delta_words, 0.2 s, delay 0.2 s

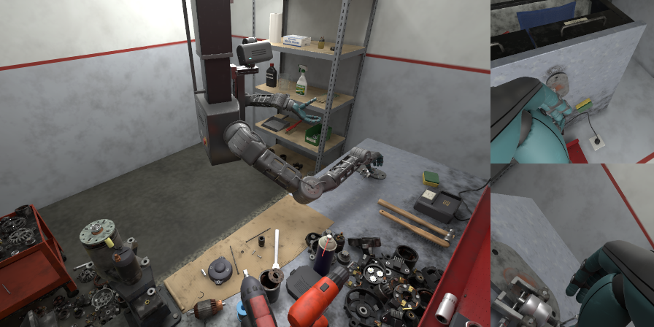R 666 788 1107, 47 88 5, 58 -35 74, 38, tips 15 20 125, 21 73 125, 4 74 125, -12 74 122. L 394 559 1363, 88 -34 -31, -32 -94 12, 96, tips 15 12 123, 21 -106 124, 4 -106 125, -13 -107 122. Base. Camera 1768, -1 56 83, 100 2 0

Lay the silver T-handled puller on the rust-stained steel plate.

R right 16 down 35 away 4 tipaway 1 ccw 1 tipright 1t500500500i500501500m500500500r500500500 L right 0 B500500500
